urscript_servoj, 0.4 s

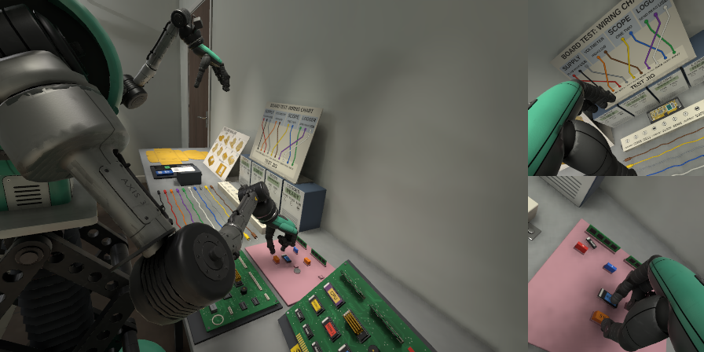R joints 29 34 -51 98 10 -69 59, 499 -144 46, -1 -1 -100, 99 -12 0, 10, tips 14 29 124, 15 65 125, 6 43 73, -10 40 66, -21 39 60. L joints 73 54 -28 114 66 -111 38, 451 264 498, 0 0 -100, -100 0 0, 96, tips 15 12 123, 21 -106 124, 4 -106 125, -13 -107 122, -28 -104 102. Torso joints 341. Base. Camera 79 -610 478, 56 77 -31, 82 -57 9
servoj([0.5039, 0.5969, -0.8973, 1.7115, 0.1803, -1.2017, 1.0234]) # right
rq_move(228) # right
set_thumb([0.014, 0.029, 0.124]) # right
set_index([0.015, 0.065, 0.125]) # right
set_middle([0.006, 0.043, 0.073]) # right
set_ring([-0.010, 0.040, 0.066]) # right
set_little([-0.021, 0.039, 0.060]) # right
servoj([1.2771, 0.9421, -0.4853, 1.9829, 1.1605, -1.9430, 0.6671]) # left
rq_move(0) # left
set_thumb([0.015, 0.012, 0.123]) # left
set_index([0.021, -0.106, 0.124]) # left
set_middle([0.004, -0.106, 0.125]) # left
set_ring([-0.013, -0.107, 0.122]) # left
set_little([-0.028, -0.104, 0.102]) # left
set_torso([0.341])
set_base([0.000, 0.000, 0.0000])

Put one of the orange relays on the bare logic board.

servoj([0.4960, 0.5968, -0.8980, 1.7073, 0.1708, -1.1939, 1.0317]) # right
rq_move(229) # right
set_index([0.015, 0.064, 0.125]) # right
set_middle([0.006, 0.043, 0.074]) # right
